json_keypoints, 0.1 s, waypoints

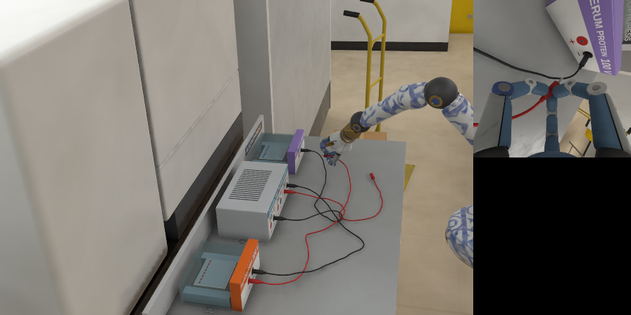R 662 -235 56, 51 -38 -77, 12 -86 50, 9, tips 0 -15 132, 9 5 129, -11 6 132. Base. Camera 363 1726 1109, 28 -84 -47, -96 -28 -7
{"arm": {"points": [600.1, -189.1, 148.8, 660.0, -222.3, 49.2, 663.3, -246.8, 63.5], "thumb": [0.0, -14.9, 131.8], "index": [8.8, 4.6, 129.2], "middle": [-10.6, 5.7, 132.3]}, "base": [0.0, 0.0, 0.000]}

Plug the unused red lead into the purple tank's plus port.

{"arm": {"points": [614.9, -208.6, 137.5, 684.6, -235.9, 43.2, 690.0, -251.9, 54.0], "thumb": [0.0, -6.9, 126.7], "index": [8.0, 4.5, 130.0], "middle": [-1.4, -4.0, 122.7]}, "base": [0.0, 0.1, 0.000]}
